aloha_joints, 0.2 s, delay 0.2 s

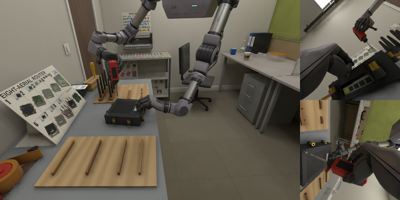R joints -3 43 105 108 -83 -154, 411 -257 1100, 60 66 -46, -76 64 -6, 36, tips 13 14 124, 22 65 125, 5 64 125, -12 64 122, -31 62 109. L joints 19 -7 22 125 -74 -150, 437 -81 930, 53 -76 -38, -22 31 -93, 0, tips 16 -52 115, 21 -58 127, 5 -50 125, -11 -51 122, -29 -52 109. Torso joints 676. Base. Camera 1012 408 1366, -72 -51 -47, -57 82 -3
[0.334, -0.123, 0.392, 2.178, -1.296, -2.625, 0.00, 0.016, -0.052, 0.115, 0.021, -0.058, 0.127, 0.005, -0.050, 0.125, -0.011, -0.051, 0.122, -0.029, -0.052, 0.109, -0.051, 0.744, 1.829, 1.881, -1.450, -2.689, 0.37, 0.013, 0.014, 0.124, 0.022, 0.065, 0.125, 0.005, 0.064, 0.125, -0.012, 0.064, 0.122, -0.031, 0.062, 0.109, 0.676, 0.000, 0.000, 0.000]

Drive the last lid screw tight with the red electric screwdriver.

[0.318, -0.124, 0.414, 2.178, -1.301, -2.621, 0.00, 0.013, -0.037, 0.119, 0.021, -0.055, 0.126, 0.005, -0.050, 0.124, -0.012, -0.051, 0.122, -0.029, -0.052, 0.109, -0.067, 0.743, 1.839, 1.865, -1.420, -2.679, 0.22, 0.015, 0.054, 0.112, 0.020, 0.046, 0.118, 0.005, 0.053, 0.121, -0.012, 0.059, 0.120, -0.030, 0.059, 0.109, 0.676, 0.000, 0.000, 0.000]
